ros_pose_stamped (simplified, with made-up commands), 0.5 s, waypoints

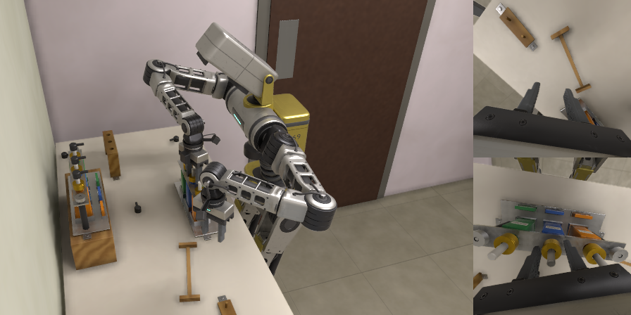R 272 14 991, 0 0 -100, -36 93 0, 45. L 300 344 1023, 0 1 -100, 60 -80 -1, 47. Base. Camera 600 1325 1983, -29 -78 -56, -95 33 3
right_pose: {position: {x: 0.2724, y: 0.0142, z: 0.9910}, orientation: {x: 0.183, y: -0.983, z: -0.001, w: 0.000}}
right_gripper: {position: 0.0447}
left_pose: {position: {x: 0.3004, y: 0.3443, z: 1.0231}, orientation: {x: -0.948, y: -0.317, z: -0.001, w: 0.003}}
left_gripper: {position: 0.0468}
base: {forward: 0.0000, left: 0.0000, turn_left: 0.000}

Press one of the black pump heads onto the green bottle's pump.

right_pose: {position: {x: 0.2725, y: 0.0145, z: 0.9903}, orientation: {x: 0.101, y: -0.995, z: -0.001, w: 0.000}}
right_gripper: {position: 0.0227}
left_pose: {position: {x: 0.3003, y: 0.3443, z: 1.0231}, orientation: {x: -0.948, y: -0.317, z: 0.000, w: 0.003}}
base: {forward: -0.0001, left: 0.0000, turn_left: 0.000}
